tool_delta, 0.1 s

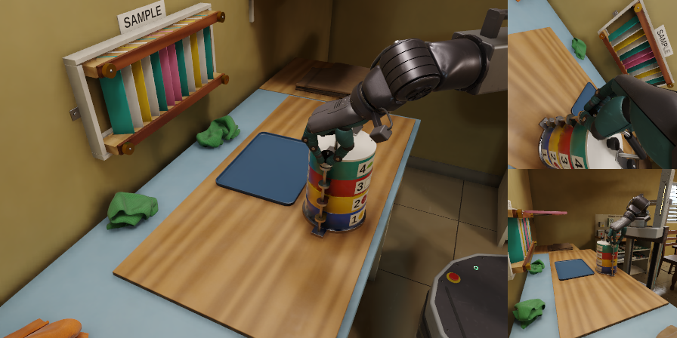R 131 416 620, 10 97 22, -91 0 42, 8, tips 23 41 119, 24 58 121, 7 69 123, -8 29 65, -17 31 57. Base. Camera 640, -1 58 81, 100 2 0

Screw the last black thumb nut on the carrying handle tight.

R497500502500500500510t497491501i499506500m500504500r500500501l500500502
